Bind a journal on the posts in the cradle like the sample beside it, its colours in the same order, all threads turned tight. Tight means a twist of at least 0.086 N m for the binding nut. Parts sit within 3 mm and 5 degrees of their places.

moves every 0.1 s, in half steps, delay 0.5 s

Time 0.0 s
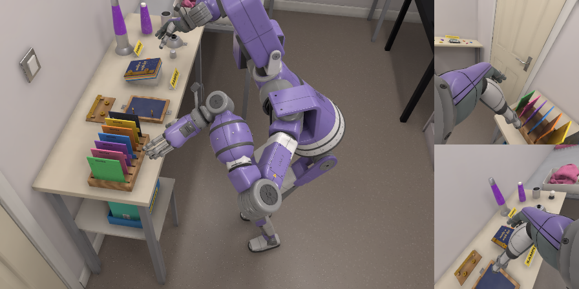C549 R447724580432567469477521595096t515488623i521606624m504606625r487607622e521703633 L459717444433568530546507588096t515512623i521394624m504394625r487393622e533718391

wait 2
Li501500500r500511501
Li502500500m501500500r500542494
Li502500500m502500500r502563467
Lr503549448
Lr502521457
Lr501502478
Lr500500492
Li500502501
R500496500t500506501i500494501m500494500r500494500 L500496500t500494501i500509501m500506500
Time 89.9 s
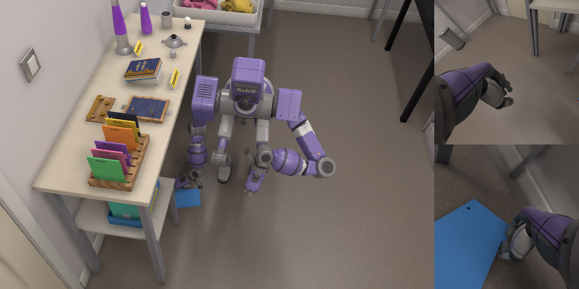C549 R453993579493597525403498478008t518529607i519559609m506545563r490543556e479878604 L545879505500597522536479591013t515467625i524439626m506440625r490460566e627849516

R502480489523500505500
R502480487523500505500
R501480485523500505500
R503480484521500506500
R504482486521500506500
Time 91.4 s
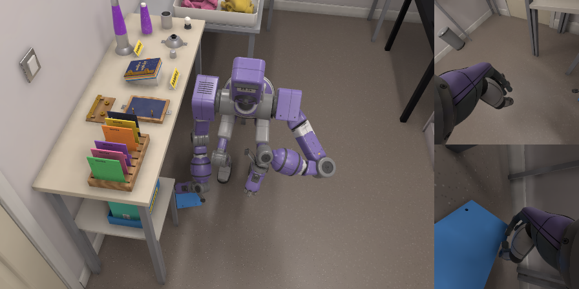C549 R454978572483570570403498477008t518529608i520558609m506545563r490543556e483882588 L545879505500597522536479591013t515467625i524439626m506440625r490460566e627849516

R496480506503500501500
R498484505503500501500
R499490503
R498494501
R500496500
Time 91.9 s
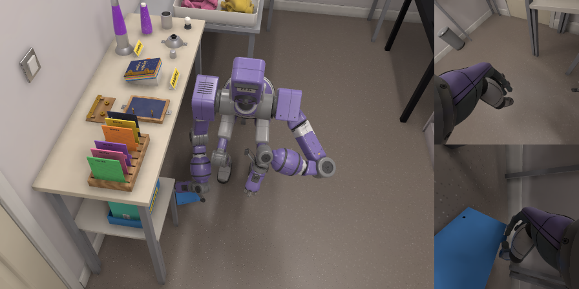C549 R454972572482566573403499477008t518529608i520558609m506545563r490543556e481882591 L545879505499597522536479591013t515467625i524439626m506440625r490460566e627849516

hold
hold
hold
R500498500
R500496500
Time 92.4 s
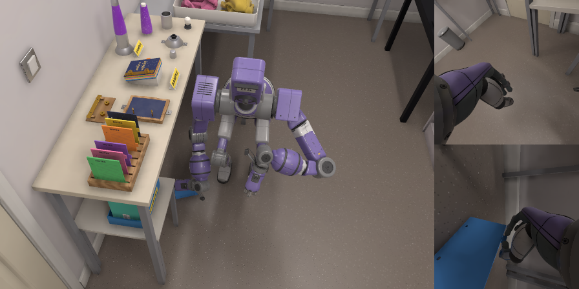C549 R453969573482565574403498477008t518529608i520558609m506545563r490543556e481881594 L545879505500597522536479591013t515467625i524439626m506440625r490460566e627849516

R500492500
R500488500
R500486500
R500484500
R500484500
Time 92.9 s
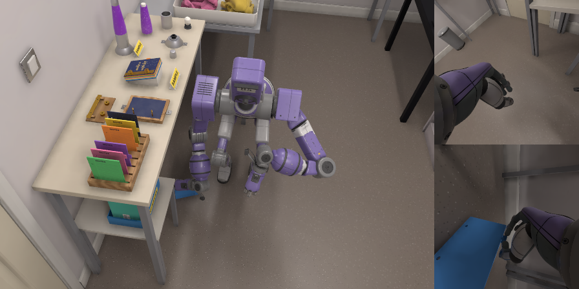C549 R453968573482565574403498477008t518529608i520558609m506545563r490543556e481881594 L545879505500597522536479591013t515467625i524439626m506440625r490460566e627849516

R498486501
R500492500t500504496
R500494500
hold
hold
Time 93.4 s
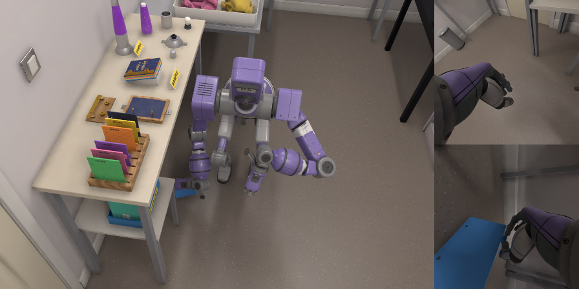C549 R453965573482565574403499477008t518529608i520558609m506545563r490543556e480880597 L545879505499597522536479591013t515467625i524439626m506440625r490460566e627849516

hold
B500501500
B501505500
B501510500
B501515500
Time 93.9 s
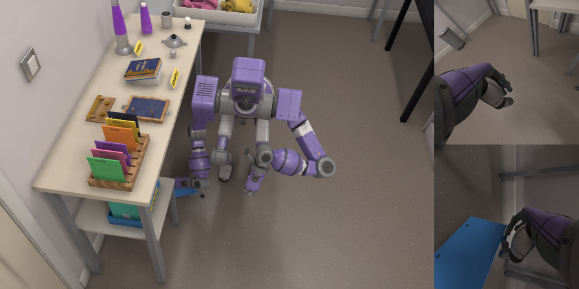C549 R453963573482565574403498477008t518529608i520558609m506545563r490543556e479880598 L545879505500597522536479591013t515467625i524439626m506440625r490460566e627849516

B501520500
B502524500
B502528499
B502531499
B502535499
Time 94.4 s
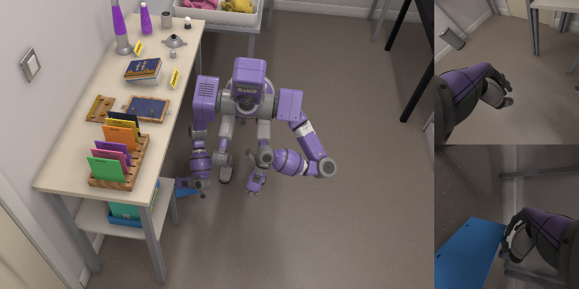C549 R456963573482565574403499477008t518529608i520558609m506545563r490543556e483880597 L548879504500597522536479591013t515467625i524439626m506440625r490460566e631849515

B503537500
B503537500
B503537500
B503538499
B502537499
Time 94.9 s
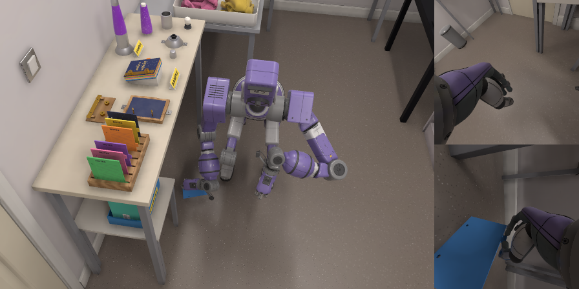C549 R469963570482565574403499478008t518529608i520558609m506545563r490543556e498880594 L561879501500597522536479591013t515467625i524439626m506440625r490460566e645849511

B502535499
B502533500
B502530500
B502527500
B502522500
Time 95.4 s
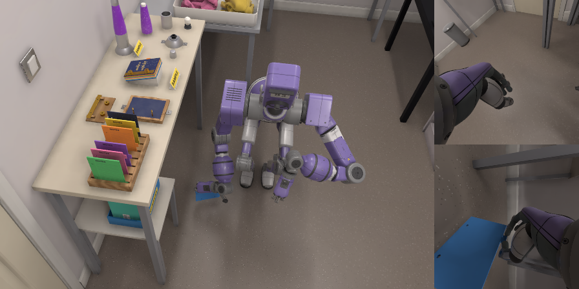C549 R489963565482565574403498478008t518529608i520558609m506545563r490543556e517880590 L581879497500597522536479591013t515467625i524439626m506440625r490460566e665849507

B502518500
B501513500
B500507500
Rt501504496i500490494
hold
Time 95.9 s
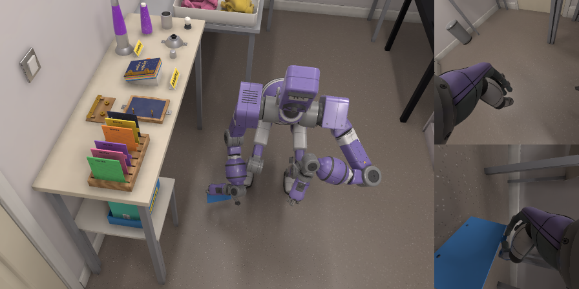C549 R504963562482565574403498478008t518529608i520558609m506545563r490543556e532880587 L596879494500597522536479591013t515467625i524439626m506440625r490460566e679849503

hold
hold
Rt499505498i501493498
Rt498498502i499504504m500500502r500499502
Rt498503502i498503504m500499511r500497511
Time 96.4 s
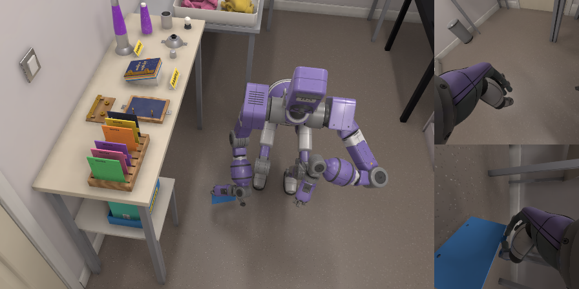C549 R509963561482565574403498478008t519529608i520558609m506545563r490543556e535880586 L601879493500597522536479591013t515467625i524439626m506440625r490460566e683849503

Rt499503502i498503503
hold
Rt500504500
Rt500505500
Rt500505500
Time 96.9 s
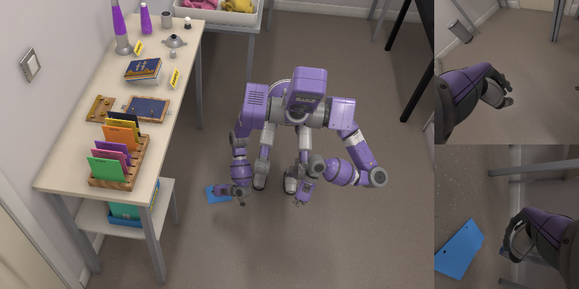C549 R509963561482565574403499478000t518533606i520551607m506544567r490541559e535880586 L601879492500597522536479591013t515467625i524439626m506440625r490460566e683849503

Rt500505500
Rt501502498i501497498r500500499
Rt501505496i501494496m500500497r500500497
Rt501507495i502491495
Rm500500497r500500497
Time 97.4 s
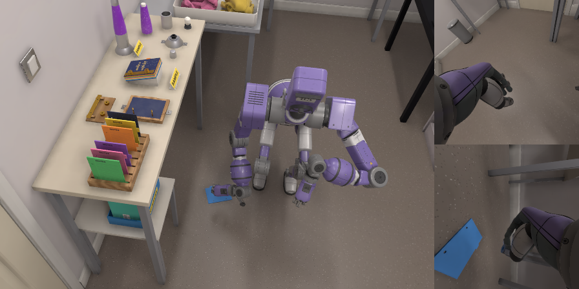C549 R509963561482565574403499478000t517539607i519552608m506544574r490540566e535880586 L601879492500597522536479591013t515467625i524439626m506440625r490460566e683849503

Ri502493496m500500497r500500497
Ri501494496m500500497
Rt501506496m500500497r500500497
Ri502495496m500500497r500501497
Rt501506495m500500497
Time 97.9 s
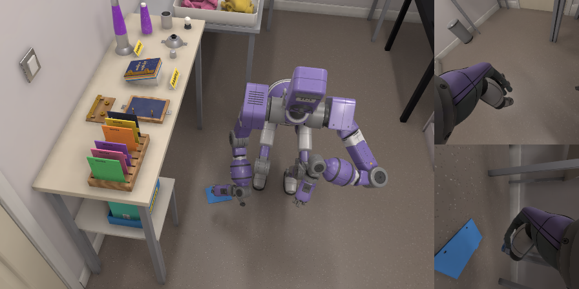C549 R509963561482565574403499478000t518540606i519550607m507544571r490540563e535880586 L601879492500597522536479591013t515467625i524439626m506440625r490460566e683849503

Rm500500497r500501497
Rt500500499i498501500m500500497 B498498500
Rt500499500i497503501m500501498r500501499 B493492500
Rm500500501r500501501 B485483500
Ri499500500m500500503r500500502 B479475500
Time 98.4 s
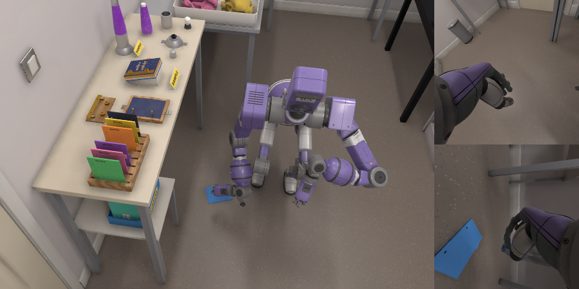C549 R509963561482565574403499478000t518540605i523549606m507544566r490541559e535880586 L601879492500597522536479591013t515467625i524439626m506440625r490460566e683849503

Rt500503498i500497498m500500504r500499503 B475471501
Rt501506496i501494496m500500501r500500501 B475471501
Rt501506497m500500498r500501499 B479476501
Rt500501500i499499500r500501497 B486484500
Rt500499501i498501501 B494492500
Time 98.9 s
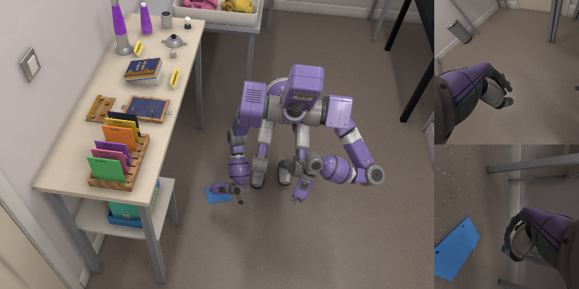C549 R504963567482565574403498478000t518539605i520552607m507544565r490542558e530880592 L596879499499597522536479591013t515467625i524439626m506440625r490460566e678849509

Rm500500501r500500501
Rm500500502r500499502
Rt500501499i500498499m500500503r500499503
Rt501504498i501495498
Rt501506496i501494496m500500499r500500499
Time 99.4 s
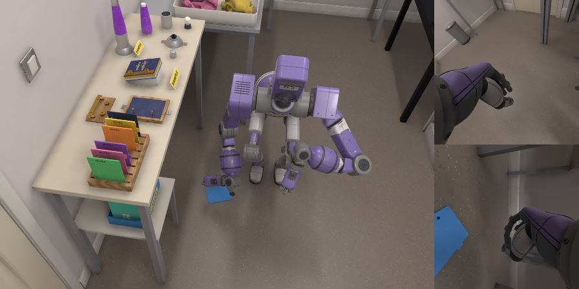C549 R494963578482565574403499478000t517539605i520552607m507544564r490543557e521880603 L586878510500598522536479591013t515467625i524439626m506440625r490460566e668849520

Rt500502499i500498499m500500497r500501497
Rt500500501i499501500r500501498
Rm499500500r500500501
Ri499500500m500500502
Rm500500503r500499502
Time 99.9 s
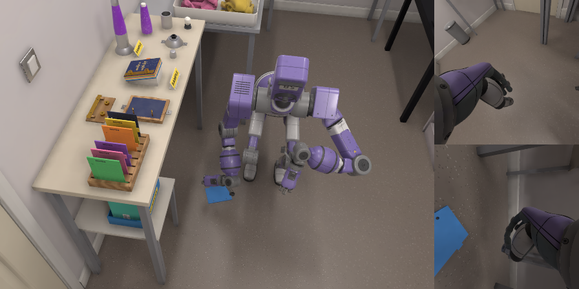C549 R495963577482565574403499478000t518540604i522550607m507544567r490542559e521880602 L587879509500597522536479591013t515467625i524439626m506440625r490460566e669849519

R501502502497500499500t500499500i499500500
R501508504491500499500t500494501i499507501m500500504r500499503
R501516510482500498500t500487501i499516501m500500506r500499505
R503526516473500495500t500486501i498517500m500500506r500499506
R505534521465500491500t499490502
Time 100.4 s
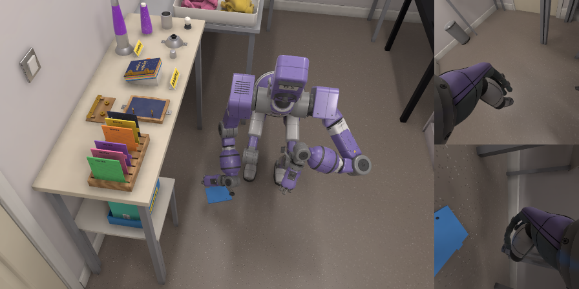C549 R495963578482565574403499478000t517539606i520552607m506544566r490542559e521880602 L587879509500597522536479591013t515467625i524439626m506440625r490460566e669849519

R506538523461500490500t500496500
R506540523457498492500
R506540523457498492500
R507542525459498491500i500499500
R505542521463500491500
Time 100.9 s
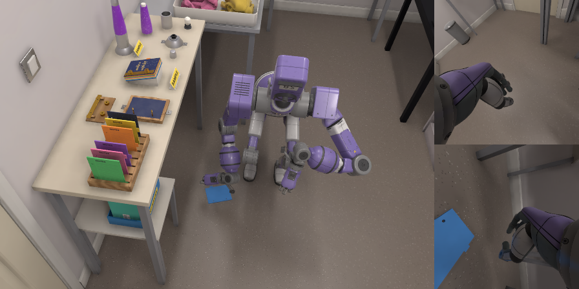C549 R496970581486580558402499478018t517524608i518570608m506544574r490540566e521878610 L587879509500597522536479591013t515467625i524439626m506440625r490460566e669849520

R504540518468500492500
R503538516475500494500
R502536512479500494500
R503536509480500496500
R502534512480500496500
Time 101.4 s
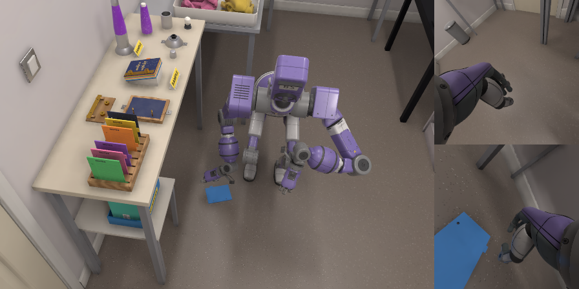C549 R497980585492595529403498478018t517524607i517570608m506544574r490540566e520873620 L587879509500597522536479591013t515467625i524439626m506440625r490460566e669849520

R503534509482500496500
R503530508484500497500
R502520506489500498500
R499512504
R501504502497500499500
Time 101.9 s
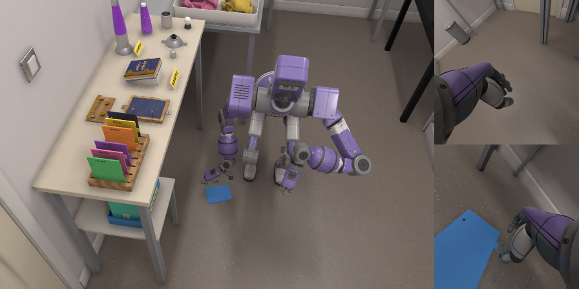C549 R498990587496600509402498478018t517524607i517569608m506544574r490540566e521874618 L587879509500597522536479591013t515467625i524439626m506440625r490460566e669849520

hold
hold
hold
R498506501
R498512501
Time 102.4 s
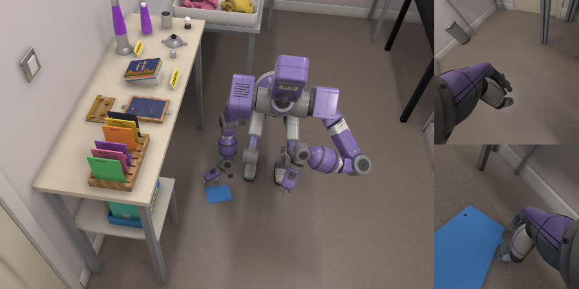C549 R499995589499600500402499478018t517524607i517569608m506544574r490540566e522876614 L587879509500597522536479591013t515467625i524439626m506440625r490460566e669849519

R502516499
R502520499
R502520499
R499516498
R500510500501500502500
